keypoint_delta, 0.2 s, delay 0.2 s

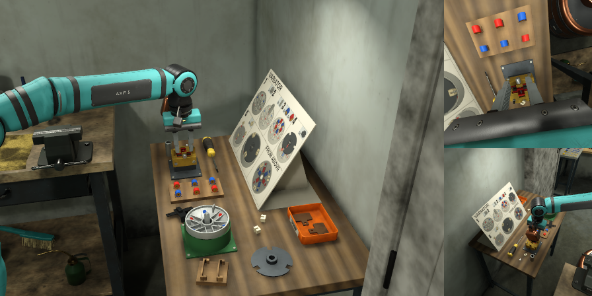R -133 724 1230, 0 100 0, -98 0 -19, 32. Camera 826, -1 51 86, 100 2 0

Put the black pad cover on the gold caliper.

R490476420508498475511498462
